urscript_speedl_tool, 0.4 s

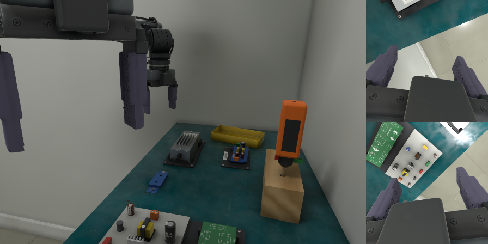R -93 71 221, 0 100 0, -81 0 -59, 94. L -73 200 804, 0 100 0, -75 0 -66, 94. Base. Camera 326, 0 30 95, 100 -2 0

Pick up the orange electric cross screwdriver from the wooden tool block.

speedl(in_tool([0.000, 0.000, 0.000, 0.00, 0.00, 0.00]), a=5) # right
rq_move(0) # right
speedl(in_tool([0.000, 0.000, 0.000, 0.00, 0.00, 0.00]), a=5) # left
rq_move(0) # left
set_base([0.161, 0.039, 0.563])
